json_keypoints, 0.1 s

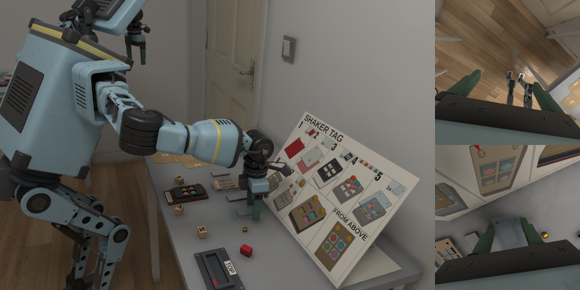R 250 -723 17, 2 -2 -100, -56 -83 0, 56. L 467 243 256, 0 0 -100, 0 -100 0, 110. Base. Camera -419 -1244 622, 63 64 -43, 72 -69 4
{"right": {"points": [246.9, -721.0, 136.7, 270.8, -691.6, 16.7, 228.7, -754.5, 16.8]}, "left": {"points": [467.4, 242.6, 375.7, 467.5, 177.6, 255.7, 467.3, 307.6, 255.7]}, "base": [0.0, 0.0, 0.000]}

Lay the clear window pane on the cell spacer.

{"right": {"points": [246.3, -720.0, 136.7, 269.9, -692.7, 16.7, 229.5, -753.1, 17.0]}, "base": [-0.1, -0.2, 0.000]}
